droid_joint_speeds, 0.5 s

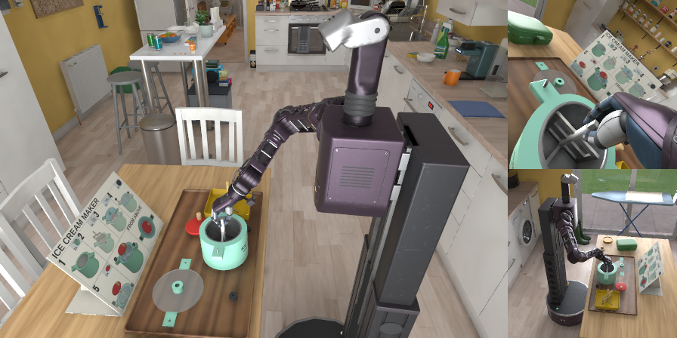R joints 49 56 -92 116 12 -48 72, 420 -141 159, 3 5 -100, 95 31 4, 5, tips 11 31 104, 20 49 106, 5 48 105, -8 36 47, -19 35 43. Torso joints 810. Base. Camera 164 676 956, 14 -82 -56, -99 -16 -2

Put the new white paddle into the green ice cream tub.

[-0.02, -0.01, 0.01, -0.03, -0.03, 0.02, 0.01, 1.00, 0.000, 0.005, -0.002, 0.001, -0.002, 0.000, 0.000, -0.001, 0.001, 0.000, 0.000, 0.001, 0.000, 0.000, 0.000, 0.000, 0.000, 0.000, 0.000]
